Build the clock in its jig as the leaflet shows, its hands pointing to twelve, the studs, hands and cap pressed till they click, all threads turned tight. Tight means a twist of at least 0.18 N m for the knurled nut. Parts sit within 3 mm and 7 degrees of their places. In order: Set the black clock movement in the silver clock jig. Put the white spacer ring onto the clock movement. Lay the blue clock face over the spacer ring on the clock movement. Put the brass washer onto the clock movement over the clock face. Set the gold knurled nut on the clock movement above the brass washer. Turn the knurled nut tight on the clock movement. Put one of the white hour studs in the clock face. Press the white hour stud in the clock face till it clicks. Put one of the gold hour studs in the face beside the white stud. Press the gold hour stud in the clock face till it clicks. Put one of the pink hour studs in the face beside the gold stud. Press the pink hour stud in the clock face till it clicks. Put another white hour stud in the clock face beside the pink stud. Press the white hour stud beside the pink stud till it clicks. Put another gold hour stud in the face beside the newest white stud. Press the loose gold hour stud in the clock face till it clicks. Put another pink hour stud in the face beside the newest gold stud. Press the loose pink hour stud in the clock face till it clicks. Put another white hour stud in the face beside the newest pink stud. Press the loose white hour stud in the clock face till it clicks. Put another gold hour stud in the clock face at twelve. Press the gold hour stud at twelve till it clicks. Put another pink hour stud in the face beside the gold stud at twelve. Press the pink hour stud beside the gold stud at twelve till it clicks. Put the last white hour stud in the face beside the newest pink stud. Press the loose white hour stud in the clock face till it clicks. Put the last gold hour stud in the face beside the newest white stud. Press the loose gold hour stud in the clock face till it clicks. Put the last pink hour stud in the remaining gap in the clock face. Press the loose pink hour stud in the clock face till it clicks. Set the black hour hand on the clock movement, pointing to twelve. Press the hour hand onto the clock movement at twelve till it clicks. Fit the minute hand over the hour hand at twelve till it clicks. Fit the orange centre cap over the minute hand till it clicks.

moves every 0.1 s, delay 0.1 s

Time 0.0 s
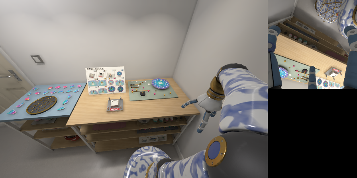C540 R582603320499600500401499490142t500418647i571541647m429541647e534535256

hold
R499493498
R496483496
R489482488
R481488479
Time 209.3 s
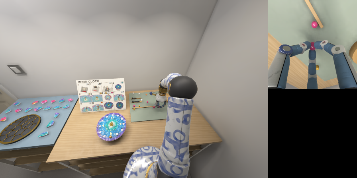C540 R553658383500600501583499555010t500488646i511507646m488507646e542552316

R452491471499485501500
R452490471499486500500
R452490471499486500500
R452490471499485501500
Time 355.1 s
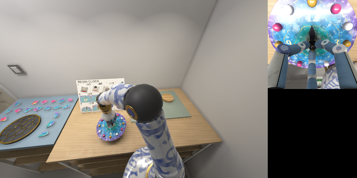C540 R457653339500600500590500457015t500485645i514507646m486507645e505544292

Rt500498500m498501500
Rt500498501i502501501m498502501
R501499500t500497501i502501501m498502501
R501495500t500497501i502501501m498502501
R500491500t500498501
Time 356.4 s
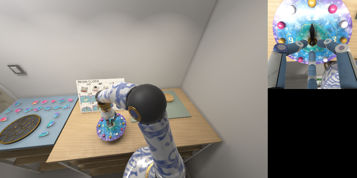C540 R457648339500600500590500457026t500479646i518511646m482510647e507543291

R501509500
R501508500
R500505500
hold
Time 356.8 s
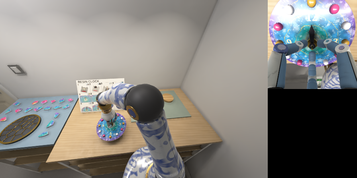C540 R457651339500600500590500457026t500479646i518511646m482510647e506544292

hold
Rt500502500i498499500m503499500
Rt500504500i496498500m505498500
Rt500504500
Rt500504500i496497500m505497500
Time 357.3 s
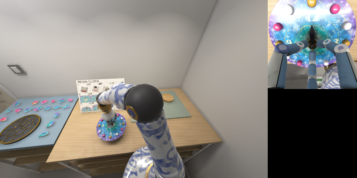C540 R457652339500600500590500457020t500482646i516509646m485509647e506544292

Rt500504500i496497500m505497500
Rt500504500i496497500m505497499
Rt500504500i496498500m501499499
Rt500501499i498499499m503498498
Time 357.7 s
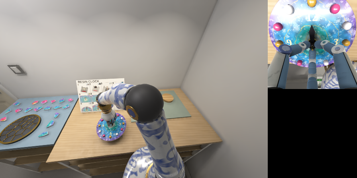C540 R457652339500600500590500457012t500486647i512507647m488507647e506544292

Rt500503498i495497497m507496497
Rt500502498i496497497m507496497
Rm506497498
Ri497498498
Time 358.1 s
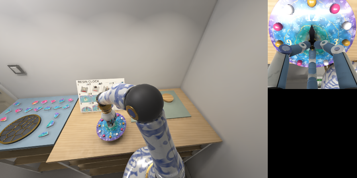C540 R457652339500600500590500457010t500486646i511506646m489506647e506544292

hold
Ri496499498
hold
Rt500504499i494497497m507496496
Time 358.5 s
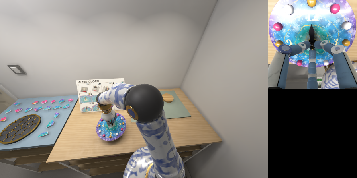C540 R457652339500600500590500457010t500486646i512506646m489507647e506544292

Rt500509496i488493493m514492491
Rt500515493i481489488m521488486
R500501501t500514492i483491489m520488486
R500503501t500510494i484492489m517490488
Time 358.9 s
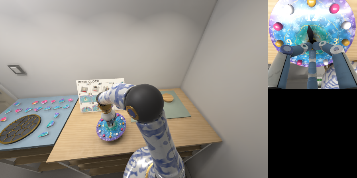C540 R457651339500600500590500457002t500491644i508504644m492505645e506544292

R500504501i483491489m518489487
R500505501t500511494i482490488m520490487
Rt500512493i481490487m521489485
Ri480489486
Rt500513492i479489485m522488484
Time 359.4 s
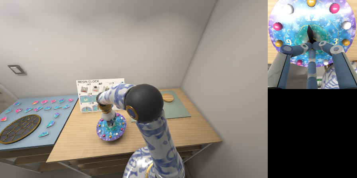C540 R457652339500600500590500457002t500492644i509504644m492504645e505544292

Rt500514491i478488484m523488482
R499504501500501500500t500515491i478488483m524487482
R499504501500506500500t500516490i477487482m525487480
R500504501500510500500
R500506501
R500508501500503500500
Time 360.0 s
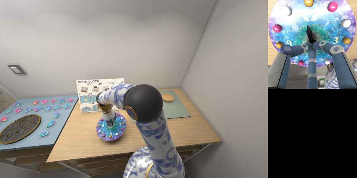C540 R457652339500600500587500450002t500492644i509504645m492504645e505544292

R500510501
R500512501e500503506
R500514501500500500500
R500515501
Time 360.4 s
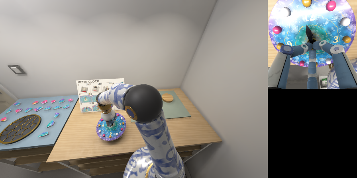C540 R457652339500600500586500448002t500492644i509504644m492505645e505544293

R500517501
R500519501
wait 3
R500516501
R500513501
R500510501
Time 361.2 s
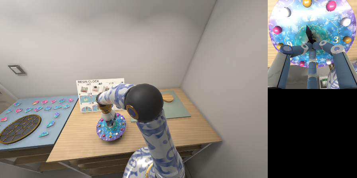C540 R457652339500600501586500448002t500492643i510504644m492505644e505544293

R500507501
R500504501
R500501501
Rt500509494i483491488m517490487
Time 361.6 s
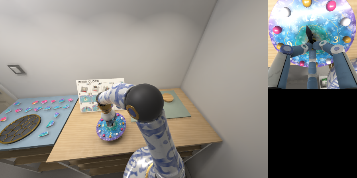C540 R457651339500600500586500448002t500492643i509504644m492505645e506544292

R500501501t500497500i497500498m502498497
Rt500488503i508506502m491505502
Rt500487504i510507503m489506502
Rt500488503m488507503
